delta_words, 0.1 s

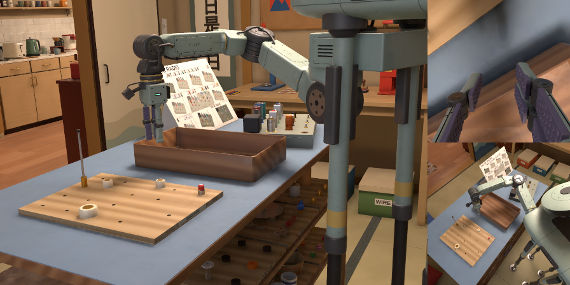R -178 318 1342, 1 100 0, -47 0 88, 40. Base. Camera 439, -1 25 97, 100 4 0

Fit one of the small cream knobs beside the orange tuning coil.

R left 38 down 8 near 39 ccw 1 B500500500
